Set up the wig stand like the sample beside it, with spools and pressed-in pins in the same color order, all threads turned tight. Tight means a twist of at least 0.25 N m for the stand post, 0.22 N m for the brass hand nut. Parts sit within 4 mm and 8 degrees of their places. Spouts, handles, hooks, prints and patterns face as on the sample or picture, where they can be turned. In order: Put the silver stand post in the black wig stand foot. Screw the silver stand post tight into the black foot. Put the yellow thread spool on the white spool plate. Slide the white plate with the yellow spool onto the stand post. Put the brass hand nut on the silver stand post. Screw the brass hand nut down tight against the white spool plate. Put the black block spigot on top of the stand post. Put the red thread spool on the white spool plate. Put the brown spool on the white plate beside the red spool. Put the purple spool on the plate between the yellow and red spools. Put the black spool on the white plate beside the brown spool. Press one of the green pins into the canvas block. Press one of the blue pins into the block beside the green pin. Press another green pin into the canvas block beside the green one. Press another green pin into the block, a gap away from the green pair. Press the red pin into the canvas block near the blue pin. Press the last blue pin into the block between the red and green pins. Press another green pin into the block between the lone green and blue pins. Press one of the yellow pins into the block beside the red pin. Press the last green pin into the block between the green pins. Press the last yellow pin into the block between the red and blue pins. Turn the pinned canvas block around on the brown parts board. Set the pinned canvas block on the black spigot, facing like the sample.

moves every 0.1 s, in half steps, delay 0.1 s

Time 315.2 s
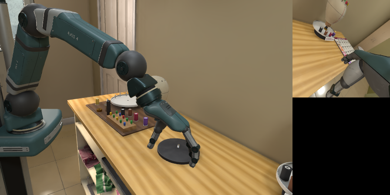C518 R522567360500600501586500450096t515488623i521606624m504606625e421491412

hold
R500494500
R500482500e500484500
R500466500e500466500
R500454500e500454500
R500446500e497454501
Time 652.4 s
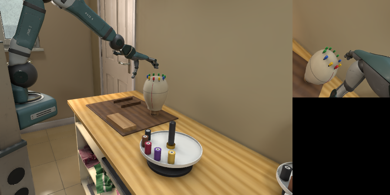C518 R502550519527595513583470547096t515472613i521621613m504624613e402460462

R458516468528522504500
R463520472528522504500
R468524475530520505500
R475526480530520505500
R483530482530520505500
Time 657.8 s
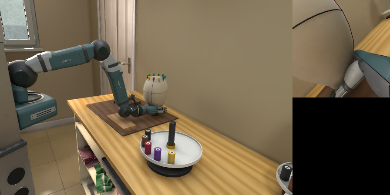C518 R522609543536522590593500463096t515478617i521611621m504611623e449518490

Ri500495503m500495502
Rt501506503i501500500m500494501
Rt501502500m500494500
Rt501501500i500500499m500495500
Rm500494500
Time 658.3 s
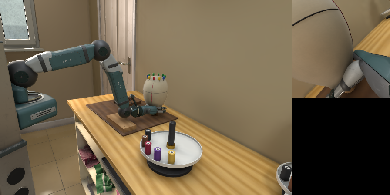C518 R522609543537522590593500463096t514482620i521609623m504603625e449518490

Rm500494500
Rm500494500
Rm500494500
Rm500495500
Rm500495500
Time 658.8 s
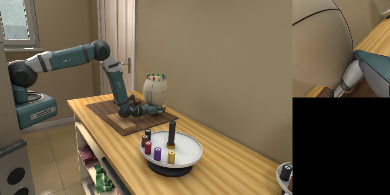C518 R522609543537522590593500463096t514481619i521608623m504594625e449518490

Rm500495500
Rm500495500
Rm500495500
Rm500495500
Rm500495500
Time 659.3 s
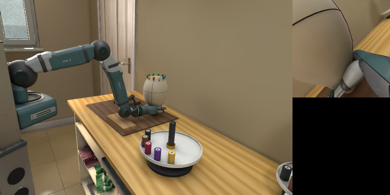C518 R522609543537522590593500463096t514481619i521608623m505587625e449518490

Rm500495500
Rm500495500
Rm500495500
Rm500495500
Rm500495500
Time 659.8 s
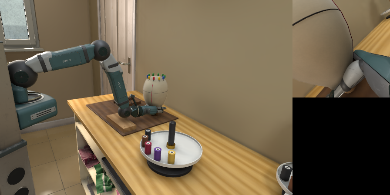C518 R522609543537522590593500463096t514481619i521608623m505579625e449518490

Rm499495500
Rm499495500
Rm500496500
Rm500495500
Ri500498500m501500500
Rt501514504i500488504m500496499
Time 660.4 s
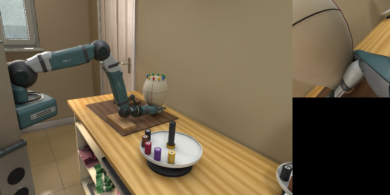C518 R522609543537522590593500463094t514481619i521608623m504572625e449518490

Rt501530506i500479505m500492497
Rt501540504i500472505m500487495
Rt501533502m500486495
hold
Ri500481503m501485495
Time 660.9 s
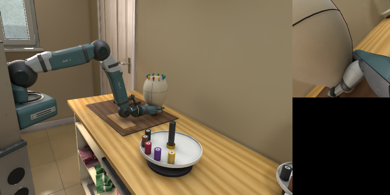C518 R522609543537522590593500463077t514493623i520597626m504572625e449518490

hold
hold
hold
R500496500501500498500
R500492500503500499500
R500488500505500497500
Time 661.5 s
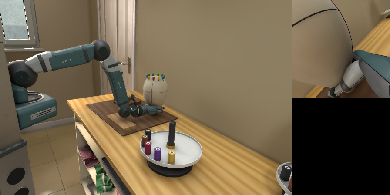C518 R522609543537522591593500463079t514492623i520601626m505572625e449518490

R500484500508500496500t503529501i500477503m500486495
R500482500508500496500
R498482499508500496500
R500480500509500497500
R500480500509500497500t505529501i500484502m500485495
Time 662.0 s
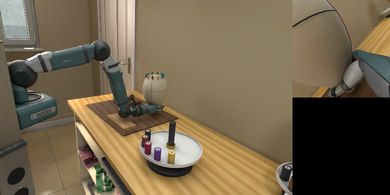C518 R522606543537516591593499462076t512493623i520596627m504572625e449519490

R500482500
R498490499503500499500t506528502
hold
hold
R501488498504500499500
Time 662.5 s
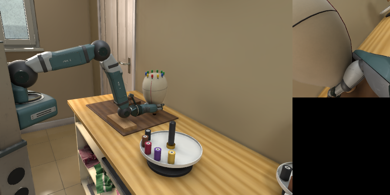C518 R522604543538511592592499462076t513493623i520596626m503572625e449519490

R501480498509500497500
R500476500509500497500m501486496
R500476500509500497500
R498474499
R498474499
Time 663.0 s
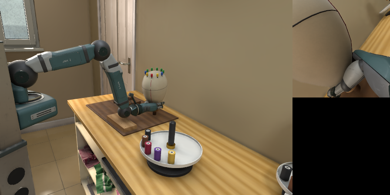C518 R522600543538503592592500462076t514493623i520596626m503572625e449518490

R498480499
hold
hold
R501484498
R500470494
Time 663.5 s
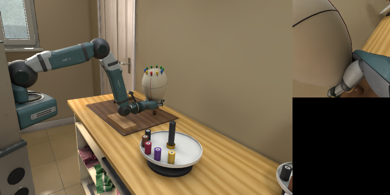C518 R522597543538502592592500462076t514493623i520596626m504572625e449516490

R501458477497504501500
R502458454497506501500
R505458430497510501500
R506462412497514501500t505528502m501487497
R507466402497516501500
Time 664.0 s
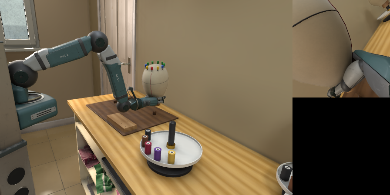C518 R523588535542503590591500458076t513493623i520596627m504572625e447507485

R506468399497516501500
R507468397497518501500
R507468395497518501500
R507468395497518501500
R507468397497518501500
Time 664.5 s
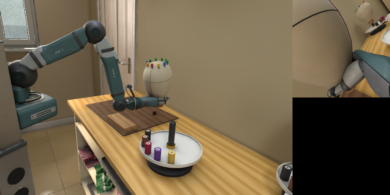C518 R525581509556505583583500444076t514493623i520596627m504572626e447497473

R509468398497520501500
R509468396497520501500
R507468395499520502500
R507468395499520502500
R507468395497520501500
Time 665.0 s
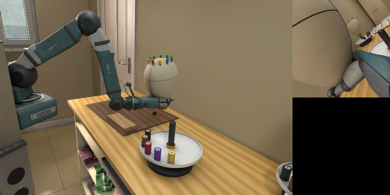C518 R528574482569507573573500431076t514493623i520596627m504572626e445489460

R507468395497520501500
R507468395497520501500
R507468395499520502500t504527501i501485502m500488497
R507468395499520504500
R507468397497520503500
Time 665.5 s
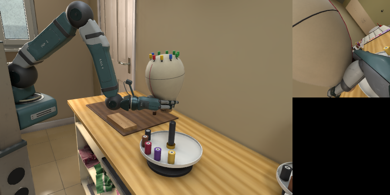C518 R530567456580508559560499420076t514493623i520596627m504572626e441483448

R506470399497518501500
R506472406499518502500
R505478418499516502500
R504484432499512502500
R502498454499508502500
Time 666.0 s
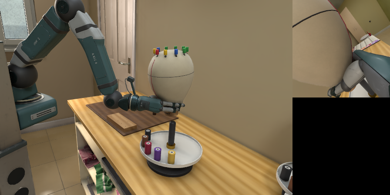C518 R532560431588510546546500411075t514494623i520596626m504573626e436478439

R500506473
R498506487497502501500
hold
R498496499500500500500
hold
